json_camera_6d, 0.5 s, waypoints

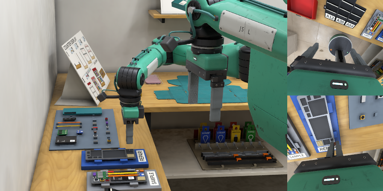R -47 144 1560, -2 95 30, -11 -30 95, 7. L 129 24 1024, -1 96 29, -28 -28 92, 110. Camera 649, 1 -96 -29
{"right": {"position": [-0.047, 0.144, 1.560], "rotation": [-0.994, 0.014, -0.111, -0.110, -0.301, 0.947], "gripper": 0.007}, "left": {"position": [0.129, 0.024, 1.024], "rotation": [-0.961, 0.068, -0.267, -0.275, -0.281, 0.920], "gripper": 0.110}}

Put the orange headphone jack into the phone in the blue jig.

{"right": {"position": [-0.041, 0.161, 1.554], "rotation": [-0.994, 0.016, -0.111, -0.111, -0.297, 0.948], "gripper": 0.004}, "left": {"position": [0.129, 0.024, 1.024], "rotation": [-0.961, 0.067, -0.268, -0.276, -0.281, 0.919], "gripper": 0.110}}
